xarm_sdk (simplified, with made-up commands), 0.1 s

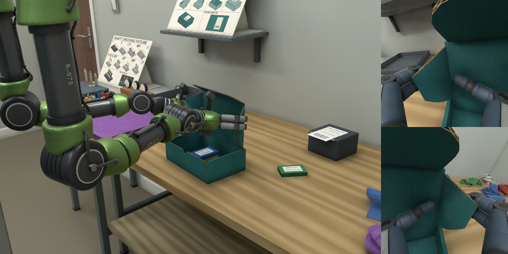R 628 -113 162, 93 -30 -20, -25 -93 25, 35, tips 0 -26 130, 12 27 131, -12 26 131. L 628 107 162, 93 29 -20, 24 -94 -25, 34, tips 0 25 129, 12 -26 131, -12 -26 131. Base. Camera -138 -955 575, 53 77 -35, 82 -58 -4
right.set_servo_cartesian([627.6, -113.5, 161.9, 128.6, -71.2, 34.9])
right.set_gripper_position(234)
right.move_thumb(0.0, -25.6, 130.0)
right.move_index(11.5, 26.7, 131.1)
right.move_middle(-11.5, 25.6, 130.9)
left.set_servo_cartesian([627.6, 107.3, 161.6, -128.5, -71.2, -35.6])
left.set_gripper_position(227)
left.move_thumb(0.0, 25.0, 128.9)
left.move_index(11.5, -26.0, 130.8)
left.move_middle(-11.5, -25.6, 130.6)
base.move(0.0, 0.0, 0.0)

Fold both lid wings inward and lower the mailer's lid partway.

right.set_servo_cartesian([622.7, -104.0, 163.8, 141.1, -74.8, 23.5])
right.set_gripper_position(184)
right.move_thumb(0.0, -20.6, 127.0)
right.move_index(11.5, 22.7, 129.1)
right.move_middle(-11.5, 21.6, 128.9)
left.set_servo_cartesian([622.6, 98.0, 163.6, -141.1, -74.8, -24.0])
left.set_gripper_position(189)
left.move_thumb(0.0, 21.0, 127.9)
left.move_index(11.5, -23.0, 129.8)
left.move_middle(-11.5, -21.6, 129.6)
base.move(-0.1, 0.0, 0.0)
